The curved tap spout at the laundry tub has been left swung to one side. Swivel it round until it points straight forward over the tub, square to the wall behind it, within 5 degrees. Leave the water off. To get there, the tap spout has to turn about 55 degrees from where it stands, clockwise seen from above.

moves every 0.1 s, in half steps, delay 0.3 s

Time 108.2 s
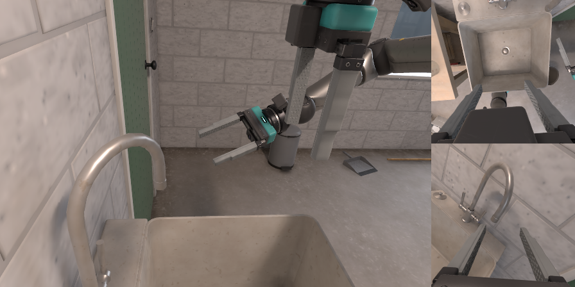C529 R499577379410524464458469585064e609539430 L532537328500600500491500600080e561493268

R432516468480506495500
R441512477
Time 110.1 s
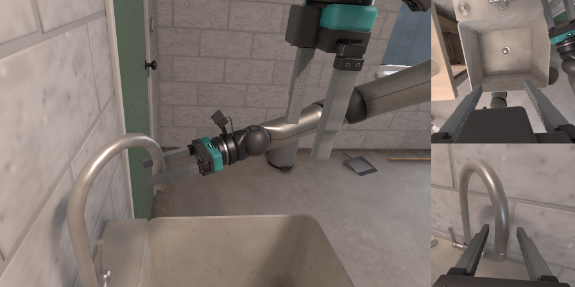C529 R474583366408517466465500594052e590556411 L532537328500600500491500600080e561493268

hold
R500500500500500500497
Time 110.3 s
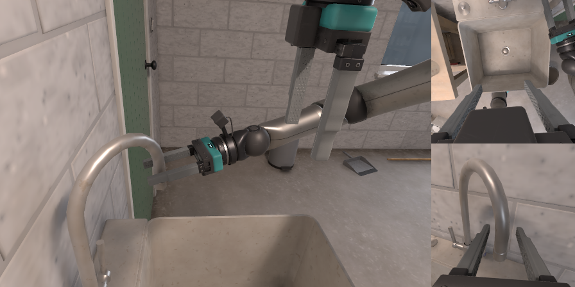C529 R474583366408517466465500594049e590556411 L532537328500600500491500600080e561493268

hold
R500500500500500500497
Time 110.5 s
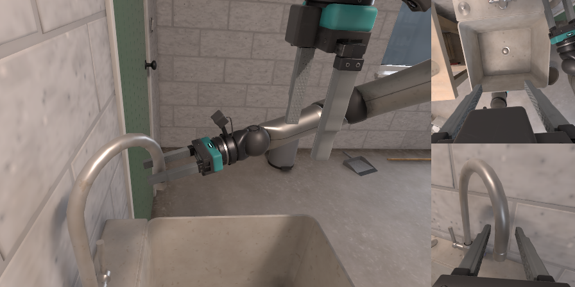C529 R474583366408517466465500594046e590556411 L532537328500600500491500600080e561493268

hold
R500500500502500500497
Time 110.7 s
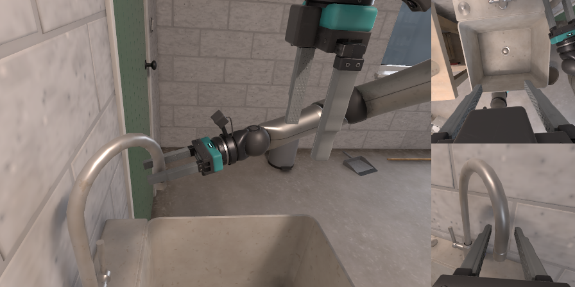C529 R474583366408517466465500594043e590556411 L532537328500600500491500600080e561493268

hold
R500500500500500500497
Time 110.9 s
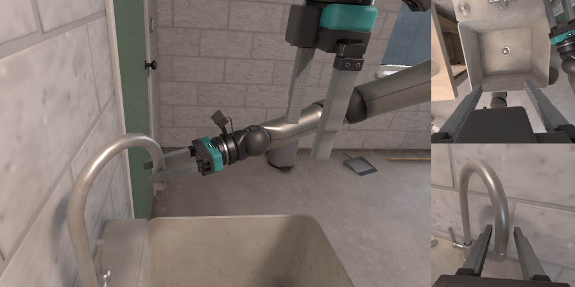C529 R474583366408517466465500594040e590556411 L532537328500600500491500600080e561493268

hold
R500502500500500500497
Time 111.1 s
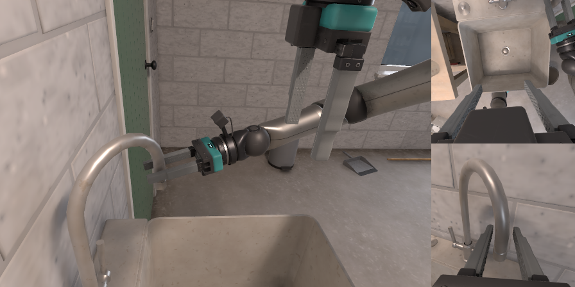C529 R474583366408518466465500594037e590556412 L532537328500600500491500600080e561493268

hold
R500500500500500500497
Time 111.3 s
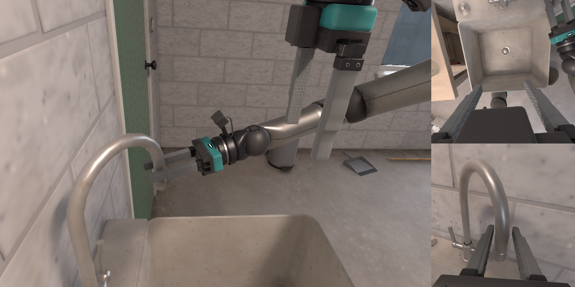C529 R474583366408517466465500594034e590556411 L532537328500600500491500600080e561493268

hold
R500500500500500500497
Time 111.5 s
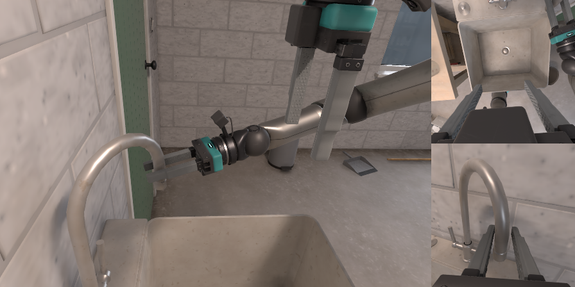C529 R474583366408517466465500594031e590556411 L532537328500600500491500600080e561493268

hold
R500500502500500500497
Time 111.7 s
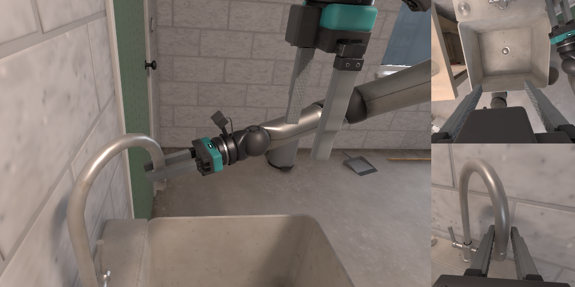C529 R474583366408517466465500594028e590556411 L532537328500600500491500600080e561493268

hold
R502500502500500500497
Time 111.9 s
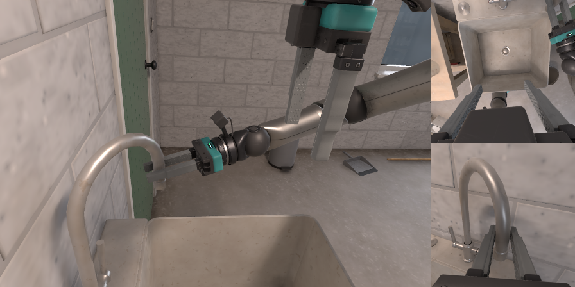C529 R474583366408517466465500594025e590556411 L532537328500600500491500600080e561493268

hold
R504500500
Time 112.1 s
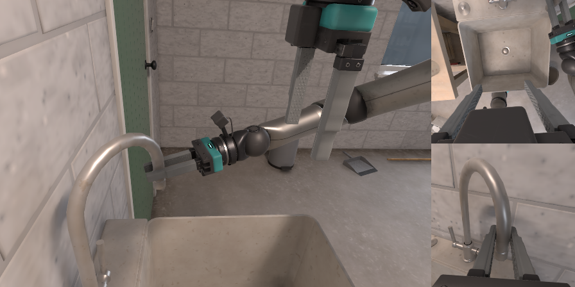C529 R474583366408517465465500594023e590556411 L532537328500600500491500600080e561493268

R514500495500502500500e506494508
R527500487500504500500e511492515
R537500476500506500500
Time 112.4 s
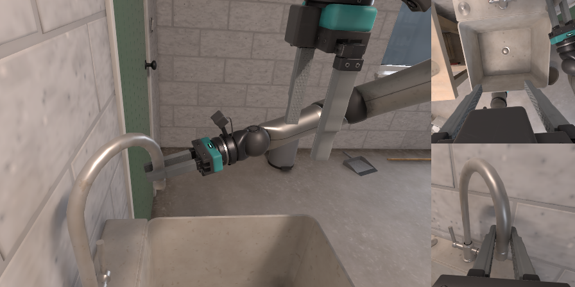C529 R474583366408517466465500594023e590556411 L532537328500600500491500600080e561493268

R544500468500508500508
R546500460500508500500
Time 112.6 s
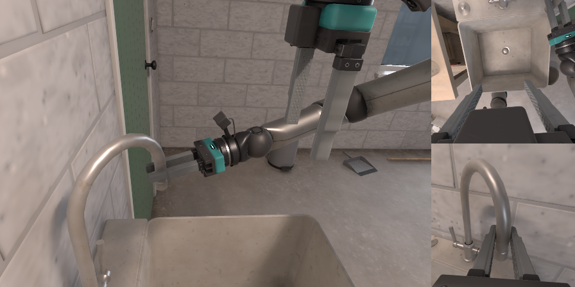C529 R477583365407517468467500594023e591556413 L532537328500600500491500600080e561493268

R545500454500510500500
R541500448500510500500
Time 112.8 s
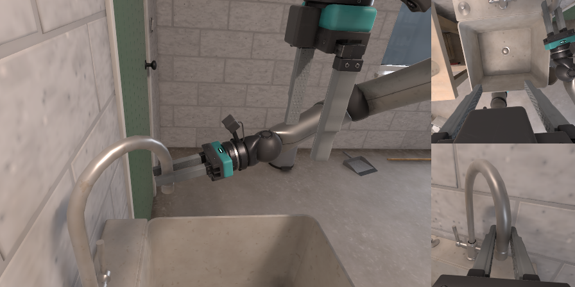C529 R482583362406517471471500596023e593556414 L532537328500600500491500600080e561493268

R537500446500508500500
R531502444500508500500
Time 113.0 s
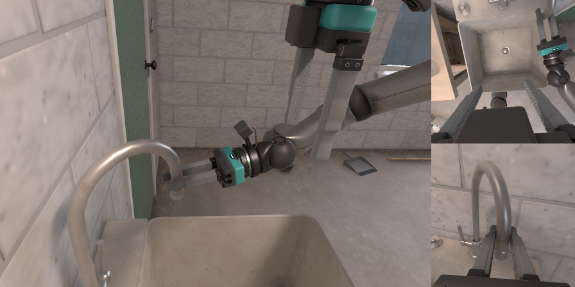C529 R487583357405517475475500597023e594557414 L532537328500600500491500600080e561493268

R527502441500510500500
R523502437500510500500
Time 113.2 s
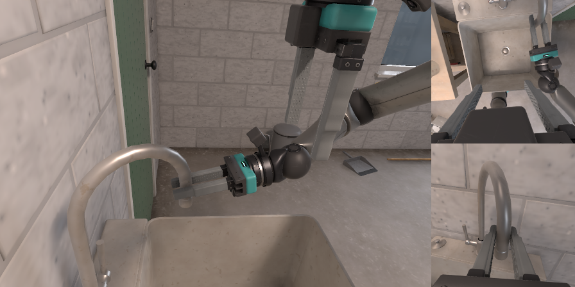C529 R491583352404517479478500598023e595559412 L532537328500600500491500600080e561493268

R517502439500510500500
R513500447500508500500
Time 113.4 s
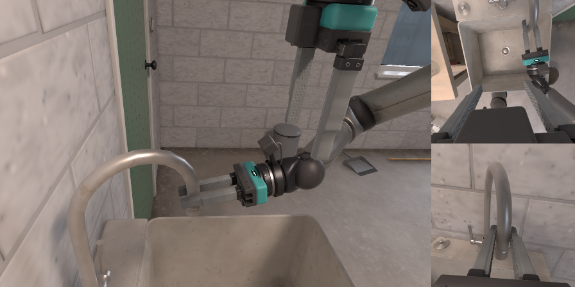C529 R494583346403517483482500598023e595563408 L532537328500600500491500600080e561493268

R508500454500506500500e486520459
R504500464500504500500
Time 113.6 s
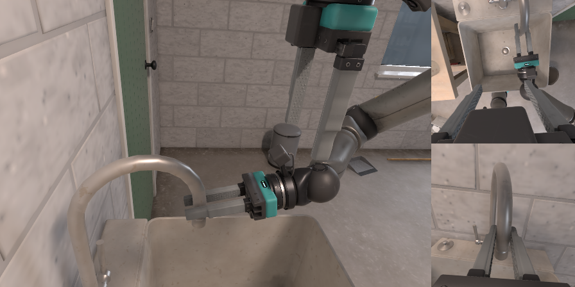C529 R497583339402517487487500599023e594567402 L532537328500600500491500600080e561493268

R501500474502504500500
hold
